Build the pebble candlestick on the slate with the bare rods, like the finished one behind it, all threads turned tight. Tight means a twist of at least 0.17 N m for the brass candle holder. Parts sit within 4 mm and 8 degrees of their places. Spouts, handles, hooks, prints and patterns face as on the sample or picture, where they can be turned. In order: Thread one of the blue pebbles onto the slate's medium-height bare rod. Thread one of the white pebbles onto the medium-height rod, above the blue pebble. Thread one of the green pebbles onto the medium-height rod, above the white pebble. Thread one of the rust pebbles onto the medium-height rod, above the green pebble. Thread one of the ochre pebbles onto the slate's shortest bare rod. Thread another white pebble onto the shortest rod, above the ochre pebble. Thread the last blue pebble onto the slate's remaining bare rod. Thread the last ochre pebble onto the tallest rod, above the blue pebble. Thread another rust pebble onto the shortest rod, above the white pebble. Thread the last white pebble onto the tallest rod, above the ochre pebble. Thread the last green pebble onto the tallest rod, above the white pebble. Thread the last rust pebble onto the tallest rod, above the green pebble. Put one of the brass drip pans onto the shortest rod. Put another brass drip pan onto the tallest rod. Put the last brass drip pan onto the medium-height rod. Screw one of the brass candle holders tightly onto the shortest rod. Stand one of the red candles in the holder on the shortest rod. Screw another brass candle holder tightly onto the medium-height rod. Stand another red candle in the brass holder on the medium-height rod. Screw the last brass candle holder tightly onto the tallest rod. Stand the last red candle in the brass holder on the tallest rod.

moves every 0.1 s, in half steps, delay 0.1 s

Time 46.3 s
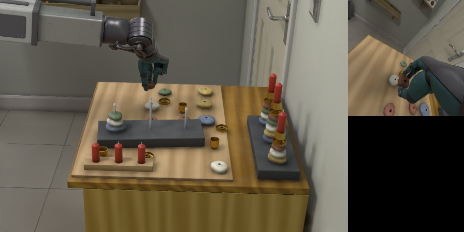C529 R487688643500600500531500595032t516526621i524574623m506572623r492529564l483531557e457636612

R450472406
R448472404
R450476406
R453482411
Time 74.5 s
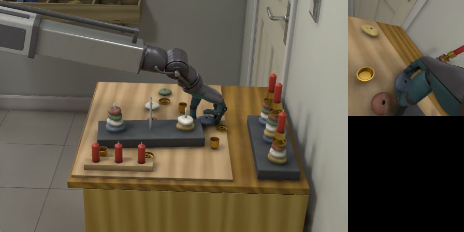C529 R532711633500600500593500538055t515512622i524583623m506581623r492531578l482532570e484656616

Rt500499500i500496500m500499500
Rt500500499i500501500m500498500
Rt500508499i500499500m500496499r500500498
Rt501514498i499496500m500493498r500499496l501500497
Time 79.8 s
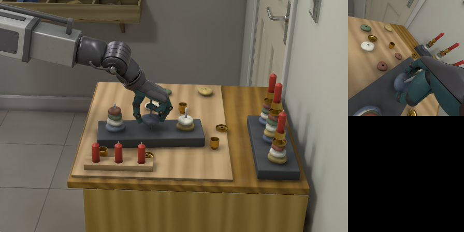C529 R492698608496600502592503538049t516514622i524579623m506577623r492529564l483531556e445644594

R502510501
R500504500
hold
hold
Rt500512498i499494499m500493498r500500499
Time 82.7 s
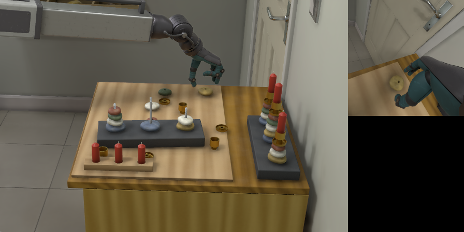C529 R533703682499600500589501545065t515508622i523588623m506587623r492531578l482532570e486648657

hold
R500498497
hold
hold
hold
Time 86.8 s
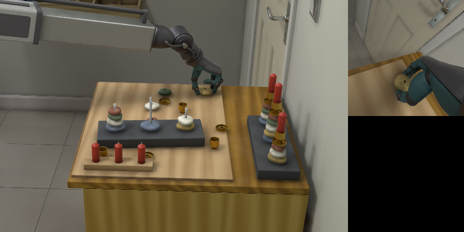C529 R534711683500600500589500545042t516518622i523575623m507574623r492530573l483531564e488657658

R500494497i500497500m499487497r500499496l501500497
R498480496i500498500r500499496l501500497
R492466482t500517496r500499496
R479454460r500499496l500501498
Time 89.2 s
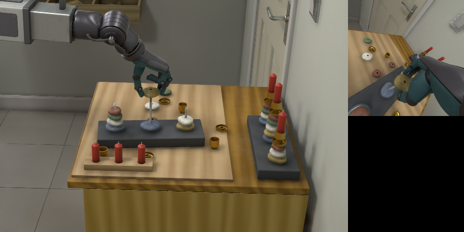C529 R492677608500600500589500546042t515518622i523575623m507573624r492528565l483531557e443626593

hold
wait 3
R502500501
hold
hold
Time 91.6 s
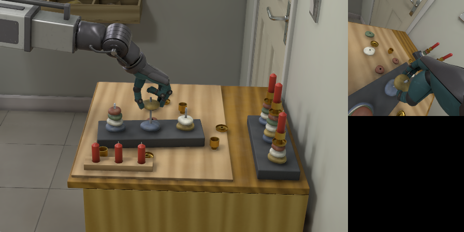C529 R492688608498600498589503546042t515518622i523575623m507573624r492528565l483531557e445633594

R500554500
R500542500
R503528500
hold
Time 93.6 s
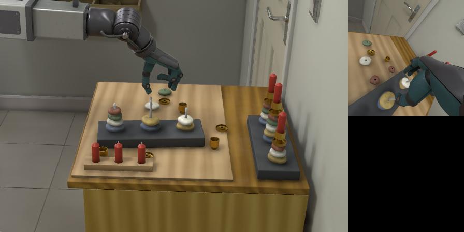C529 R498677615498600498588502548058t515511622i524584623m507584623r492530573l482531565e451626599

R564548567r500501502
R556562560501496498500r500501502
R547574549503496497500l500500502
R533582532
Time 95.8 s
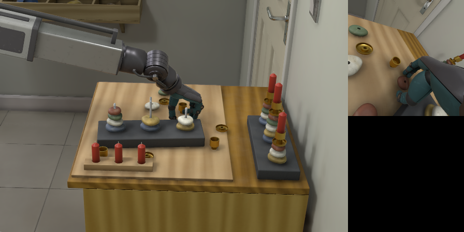C529 R516712634500600500585500553047t515516622i524578623m507578622r492531578l482532570e470656613

Rt500503500i500500499m500496500
Rt500504500i500497500m500495500
Ri500495500m500495500
Rt500504500m500495500
R501502498t500504500i500495500m500495500
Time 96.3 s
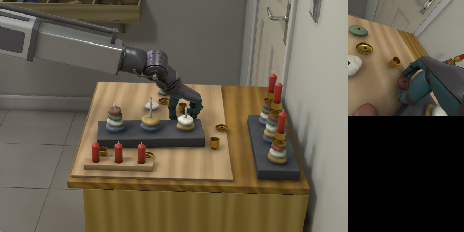C529 R516712634500600500585500553042t515518622i524575623m507574623r492531578l482532570e470656613

Rt500504500i500495500m500495500
Rt500505500i500495500m500495500
Rt500505500i500495500m500495500
Rt500501500i500495500m500499500
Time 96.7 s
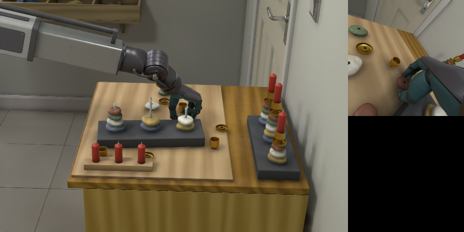C529 R516711633500600500585500553033t515520622i524569623m507569623r492531578l482532570e470656613

Rt500504499i500499500m500498499
Rt501510497i499497499m499495498r500499498l500500499
Rt501517496i499494499m499492498r500499496l501499496
Rt501518495i499492498m499492497
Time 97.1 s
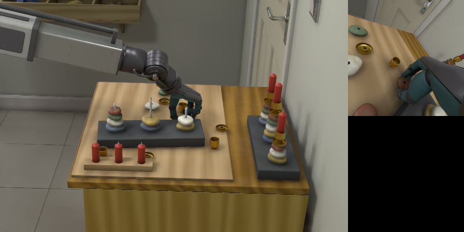C529 R516711634500600500585500553032t515521622i524567623m507568623r492531578l482532570e470656613

Ri499491498m500491497r500499496l502499496
Rt501517496r500499496l502500496
Rr500499496l501500496
Rr500499496l501499496
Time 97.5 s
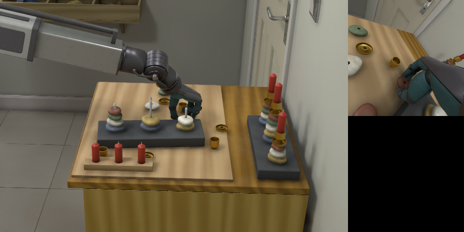C529 R516712634500600500585500553029t515523622i523567623m506567623r492530573l483531564e470656613

Rr500499496l500499496
R501500498r500499496
R501490498r500499496l500500498
R501476498r500500496l501501498
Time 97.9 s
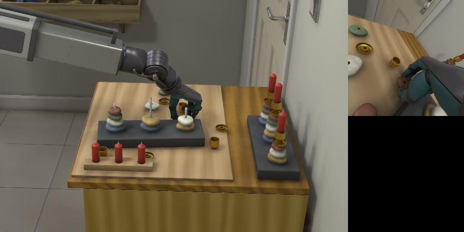C529 R516711633500600500585500553029t515522622i523567623m506567623r492529568l483530559e470656613

R500454500
R500436497
R501420487r499500497
R504412471
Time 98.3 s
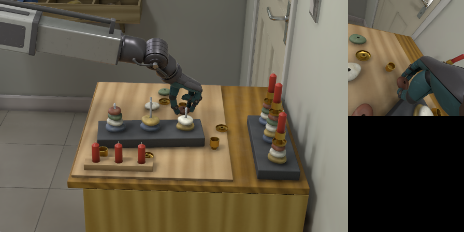C529 R516701633500600500585500553029t515522622i523567623m506567623r492529566l484531557e469649613

R505422446
R505440425
R505460419
R503474423
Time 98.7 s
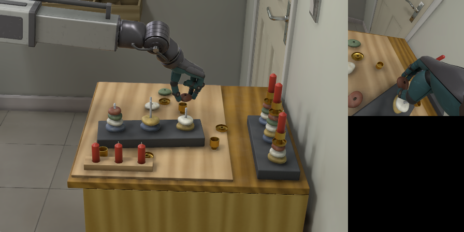C529 R516686621500600500585500553029t515522622i523567623m506567623r492528565l483531557e469635604

R503494442
R502510467
R502512486
R501506496499500502500
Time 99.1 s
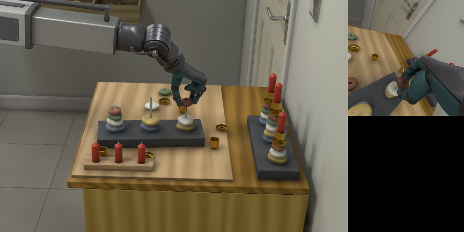C529 R517685611500600500585500553029t515522622i523567623m506567623r492528565l483531557e470633594

hold
hold
R501502498499500502500
R501506498497500503500
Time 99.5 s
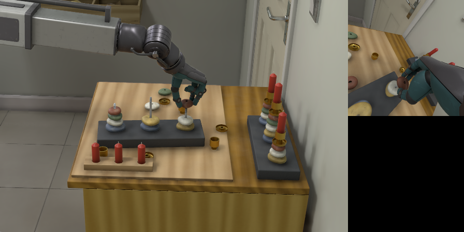C529 R517686611499600500585501553029t515522622i523567623m506567623r492528565l483531557e470634594

R503508500
R502508501499500502500
R500506500
R500504500
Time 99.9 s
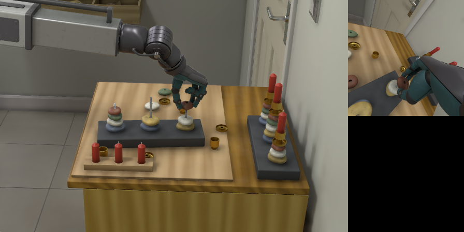C529 R517687611498600498585503553029t515522622i523567623m506567623r492528565l483531557e471634594

R501504498
R501506498
hold
hold
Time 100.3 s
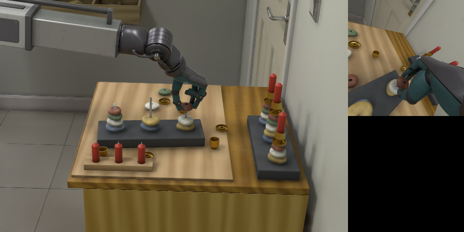C529 R517688611498600498585503553029t515522622i523567623m506567623r492528565l483531557e471635594

Rt500517495l500500501
hold
R500502500
R500516500
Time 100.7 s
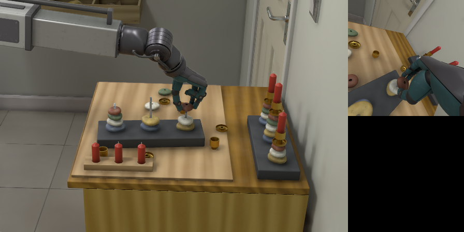C529 R517688611498600498585503553029t515522622i523567623m506567623r492528565l483531557e471635594

R500530500
R501532498
R501526498
hold
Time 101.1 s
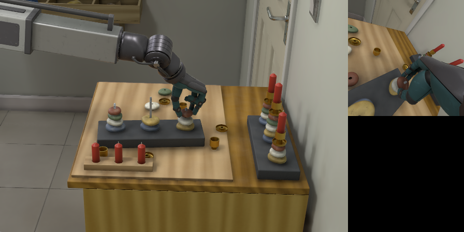C529 R517693611498600498585503553029t514522622i523567623m506567623r492528565l483531557e471639595

hold
R500500500
hold
Rt501513497i499494499m500494498
R501498498t500504499i500498499m500498499r500500499l501500500
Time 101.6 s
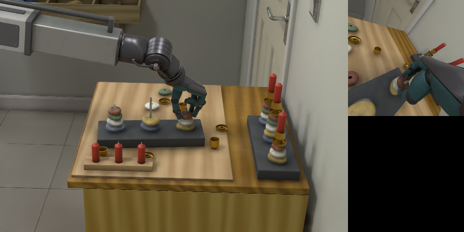C529 R517695611498600498585503553029t514522622i523566623m506567623r492528565l483531557e471641595

Rt500499500i500501500m500501500r500500499l499500500
R501496498r499500500l500500501
R500496503i500501500m500501500r499500500l500500501
R496488507500502500500t500499500i500501500m500501500r501500500l501500500
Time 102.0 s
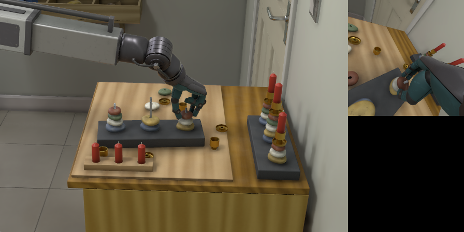C529 R517694611498600498585503553033t514521622i524568623m506568623r492528564l482531556e471641594

R490484518500508500500t500497500i500503500m500503500r501500500
R474490541500516500500t500494500i500508500m500508500r500500503l500500502
R462504565500522500500t500492500i500511500m500511500r499501506l500501506
R454514577500528497500t501491500i500512500m500512500l500501510
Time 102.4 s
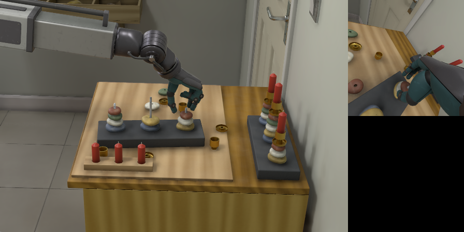C529 R513692617498600498589503546043t514517622i524574623m506574623r492528567l482531558e468638599

R454518577500532497500r500503506l500501506
R454520577501536498500t500498500i500505500r500502505
R455520575501536498500i500502500r500501503l500501502
R455522575501534498500t500501500r500500504l500501505
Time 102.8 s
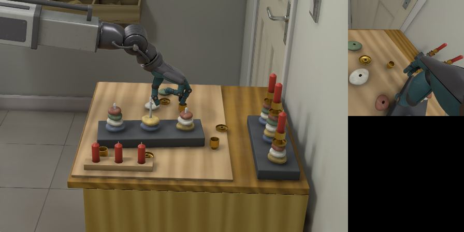C529 R504695631499600499596501527059t515510622i524584623m507584623r492531574l482532565e455641617

R456522578501534498500
R457524574500530500500l500500504
R460524566500524500500
R473524549500516500500
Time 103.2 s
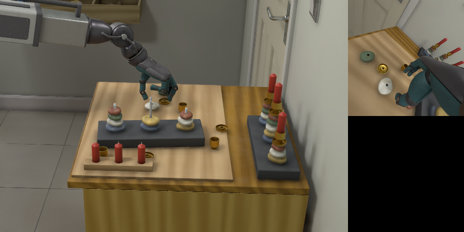C529 R495700647500600499600500504059t515510622i524584623m506584623r492531578l482532569e444645635

R483522528502510501500
R492514512
hold
R501500498500500500500
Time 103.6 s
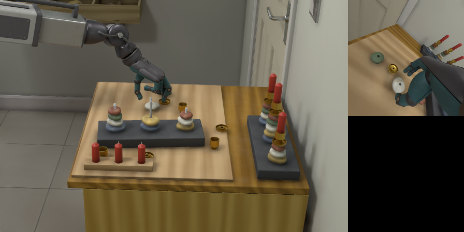C529 R490704655500600500600500495059t515510622i524584623m506584623r492531578l482532570e440649643

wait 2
R501512498
R501524498
R503530497
R501528498
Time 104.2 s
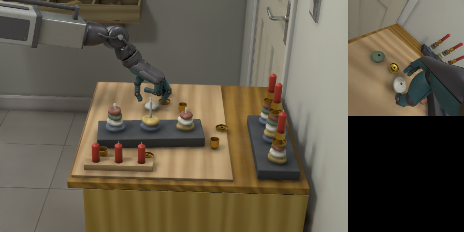C529 R490707655500600500600500495059t515510622i524584623m506584623r492531578l482532570e440651643

R501522498
R501514498
hold
hold
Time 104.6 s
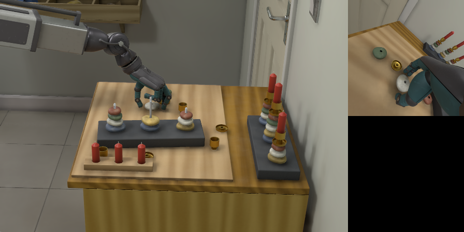C529 R490711655500600500600500495059t515510622i524584623m506584623r492531578l482532570e440655643

hold
Rt500504500i500497500m500496500
Rt500505500i500495500m500495500
Rt500505500i500495500m500495500
R501502498i500495500m500495500
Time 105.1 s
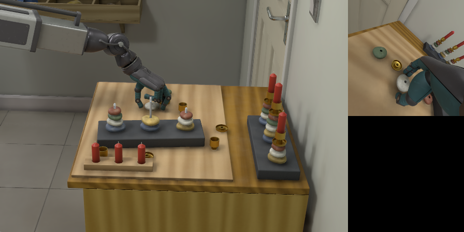C529 R490712655500600500600500495053t515513622i524582623m506581623r492531578l482532570e440655643

Ri500495500m500495500
Rt500502500i500495500m500495500
Rt500503500i500495500m500495500
Rt500504500i500495500m500495500
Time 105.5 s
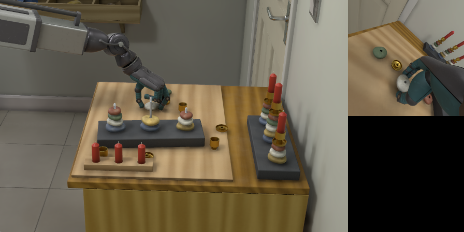C529 R490712655500600500600500495046t515515622i524576623m506576623r492531578l482532570e440655643

Rt500505500i500499500m500495500
Rt500500499m500494500
Rt500505499i500496500m500498499
Rt500511498i499493499m500496498r500500497l501500498
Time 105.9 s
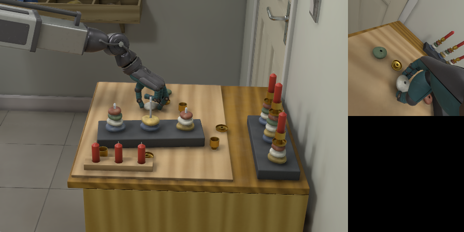C529 R491712655500600500600500495042t515516622i524574623m506571623r492531578l482532570e440655643

Rt501518497i499491499m499493498r500499496l502499496
Rt501518496m499492497r500499496
Rt502519496i499491498r500499496l502499496
Ri499490498m500492497r500499496l501499496
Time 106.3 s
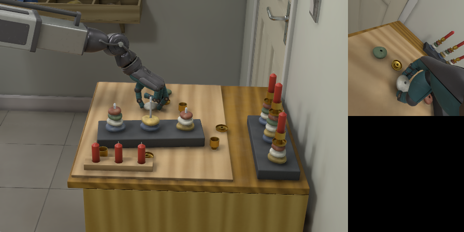C529 R490712655500600500600500495039t515517622i524572623m506570623r492530575l483531567e440655643

Rm500492498r500499496l501499496
Rr500499496l501499496
Rr500499496
R501494498r500499496l500500498
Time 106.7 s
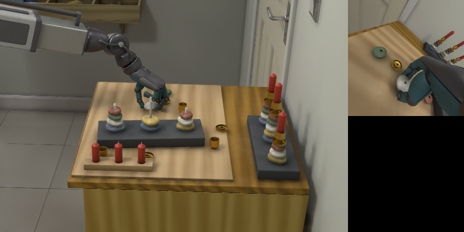C529 R490712655500600500600500495039t515517622i524572623m506570622r492529572l484530562e440655643

R500482497r500499496
R502468489
R502454473r500500496l500501499
R504444453
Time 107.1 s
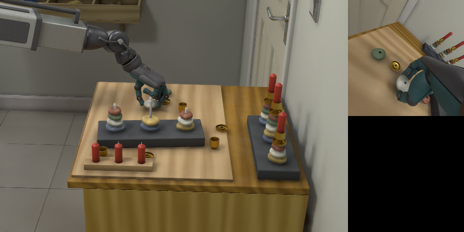C529 R490708654500600500600500495039t515517622i524572623m506570623r492528567l483530559e440652643

R503436436
R504434426r500501497l501501499
R503434420
R503436420
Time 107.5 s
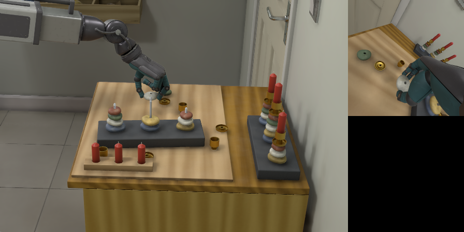C529 R491695642500600500600500495039t515517622i524572623m506570623r492528565l483531557e439641632

R503436418
R503438418
R503440418
R505446419499500502500
